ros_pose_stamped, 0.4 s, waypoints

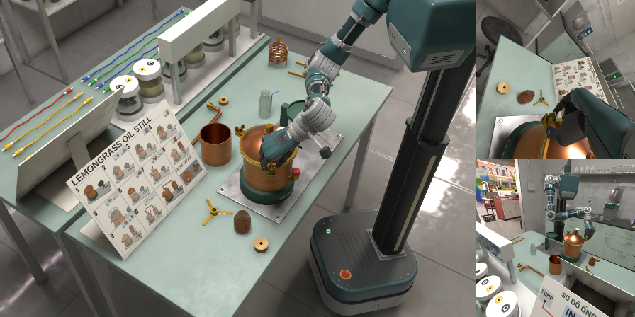R 472 117 216, 7 -24 -97, 98 18 2, 14, tips 15 26 125, 15 68 126, 6 43 72, -10 40 66, -22 39 59. Base. Camera 745 1028 1250, -13 -67 -73, -98 20 -1
pose: {position: {x: 0.4722, y: 0.1172, z: 0.2163}, orientation: {x: 0.638, y: 0.759, z: -0.072, w: 0.104}}
gripper: {position: 0.0145}
thumb: {thumb_x: 0.0150, thumb_y: 0.0259, thumb_z: 0.1247}
index: {index_x: 0.0151, index_y: 0.0676, index_z: 0.1255}
middle: {middle_x: 0.0064, middle_y: 0.0432, middle_z: 0.0721}
ring: {ring_x: -0.0099, ring_y: 0.0402, ring_z: 0.0658}
little: {little_x: -0.0218, little_y: 0.0388, little_z: 0.0591}
base: {forward: 0.0000, left: 0.0000, turn_left: 0.000}

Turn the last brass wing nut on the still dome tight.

pose: {position: {x: 0.4703, y: 0.1144, z: 0.2382}, orientation: {x: 0.643, y: 0.766, z: -0.011, w: 0.008}}
gripper: {position: 0.0423}
thumb: {thumb_x: 0.0150, thumb_y: 0.0080, thumb_z: 0.1247}
index: {index_x: 0.0152, index_y: 0.0857, index_z: 0.1256}
middle: {middle_x: 0.0063, middle_y: 0.0432, middle_z: 0.0745}
ring: {ring_x: -0.0099, ring_y: 0.0402, ring_z: 0.0655}
little: {little_x: -0.0210, little_y: 0.0394, little_z: 0.0586}
base: {forward: 0.0001, left: -0.0001, turn_left: -0.001}
